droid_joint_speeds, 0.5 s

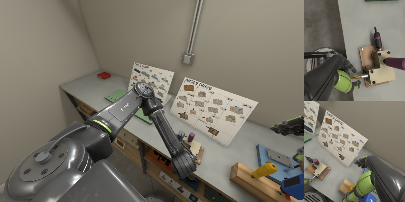R joints 85 56 -57 111 -94 88 -128, 457 -193 315, -20 25 -95, 98 14 -17, 96, tips 15 -12 123, 21 106 124, 4 106 125, -13 107 122, -28 104 102. L joints 85 16 -119 125 48 -79 -121, 358 14 41, 55 -53 -65, 14 -71 69, 14, tips 15 -26 125, 15 -67 126, 6 -43 73, -10 -41 65, -21 -39 59. Torso joints 469. Base. Head 36 40. Camera 93 47 607, 62 45 -64, 58 -81 0

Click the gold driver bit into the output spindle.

[0.00, 0.00, 0.00, 0.00, 0.00, 0.00, 0.00, 0.00, 0.000, 0.000, 0.000, 0.000, 0.000, 0.000, 0.000, 0.000, 0.000, 0.000, 0.000, 0.000, 0.000, 0.000, 0.000, 0.17, -0.05, 0.20, 0.41, 0.26, -0.30, 0.26, 0.75, 0.000, 0.005, 0.000, 0.000, -0.005, 0.000, 0.000, -0.002, 0.003, 0.000, 0.000, 0.000, 0.000, 0.000, 0.000, 0.000, 0.000, 0.000, 0.000, 0.00, 0.00]
